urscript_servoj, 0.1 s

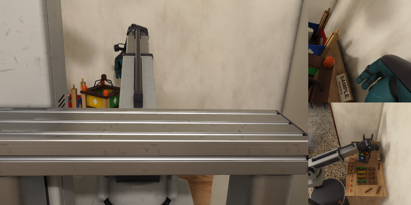R joints 0 107 146 18 -74 -30, 738 72 1175, 0 -1 -100, 87 50 0, 49, tips 15 14 122, 21 80 123, 4 78 123, -13 77 120, -27 82 106. Torso joints 693. Base. Camera -527 5 1492, 94 -6 -33, -5 -100 3
servoj([-0.0070, 1.8655, 0.146, 0.3089, -1.2968, -0.5160])
rq_move(120)
set_thumb([0.015, 0.014, 0.122])
set_index([0.021, 0.080, 0.123])
set_middle([0.004, 0.078, 0.123])
set_ring([-0.013, 0.077, 0.120])
set_little([-0.027, 0.082, 0.106])
set_torso([0.693])
set_base([0.000, 0.000, 0.0000])

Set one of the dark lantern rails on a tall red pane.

servoj([0.0526, 1.8429, 0.130, 0.2562, -1.2439, -0.4423])
rq_move(146)
set_thumb([0.015, 0.020, 0.122])
set_index([0.021, 0.073, 0.123])
set_middle([0.004, 0.074, 0.123])
set_ring([-0.013, 0.074, 0.120])
set_little([-0.027, 0.076, 0.107])
